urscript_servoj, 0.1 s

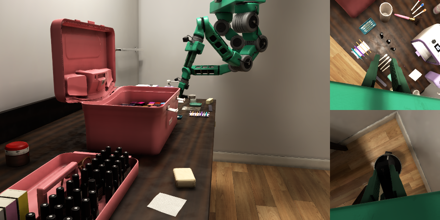R joints 27 -49 39 98 152 83 -22, 288 -404 687, 24 -21 -95, -47 -88 7, 24. L joints 28 -43 74 97 132 136 -58, 372 418 988, 35 13 -93, 33 -94 0, 28. Torso joints 341. Base. Camera 640 1974 1086, -10 -97 -21, -100 9 1
servoj([0.4712, -0.8599, 0.6776, 1.7069, 2.6453, 1.4399, -0.3839]) # right
rq_move(196) # right
servoj([0.4852, -0.7421, 1.2977, 1.6910, 2.3000, 2.3799, -1.0148]) # left
rq_move(187) # left
set_torso([0.341])
set_base([0.000, 0.000, 0.0000])

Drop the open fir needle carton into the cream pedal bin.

servoj([0.5403, -0.8128, 0.6016, 1.6229, 2.6841, 1.2930, -0.3459]) # right
rq_move(201) # right
servoj([0.4847, -0.7418, 1.2980, 1.6905, 2.2992, 2.3800, -1.0146]) # left
set_base([0.000, 0.000, 0.0001])
